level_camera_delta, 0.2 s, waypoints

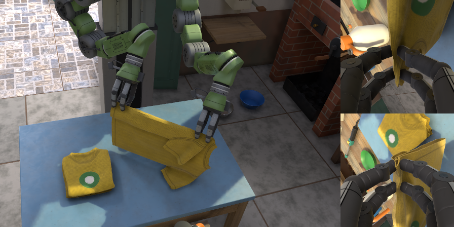R -107 860 940, -26 76 -59, 31 65 70, 0, tips 17 -5 147, 18 10 146, -18 10 147, -18 -6 148. L 183 860 813, -26 77 -59, 31 64 70, 0, tips 19 5 147, 18 -11 147, -18 -7 148, -18 10 147. Base. Camera 1096, 6 68 73, 100 -8 0

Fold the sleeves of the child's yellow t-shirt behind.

R506514513500500500500t501533477i500455467m500455466r500546463 L507514514500500500500t499468478i500544467m500545464r500456467 B500500500
